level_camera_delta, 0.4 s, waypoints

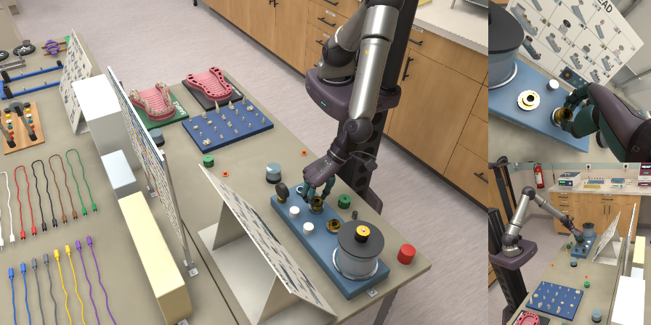R 177 835 744, -2 100 0, -90 -1 -43, 23, tips 15 27 124, 24 65 125, 7 65 125, -10 42 56, -22 42 51. Base. Camera 923, -3 67 74, 100 5 0

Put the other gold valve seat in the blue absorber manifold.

R501505500499500500485t501515496i499494498m499493498r500500500l500500500 B500500500
